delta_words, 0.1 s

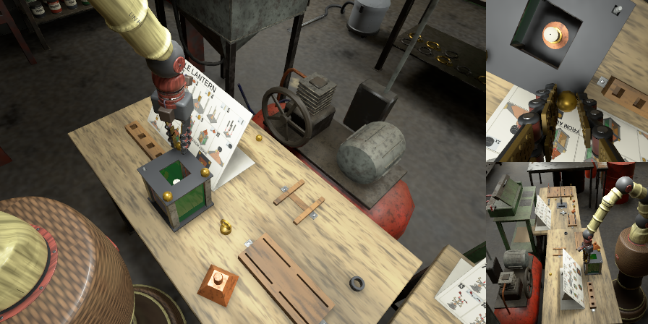R -145 662 573, 0 100 0, -95 0 31, 23. Camera 863, 5 79 61, 100 -6 0

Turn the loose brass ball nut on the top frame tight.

R right 0 ccw 3 open 15
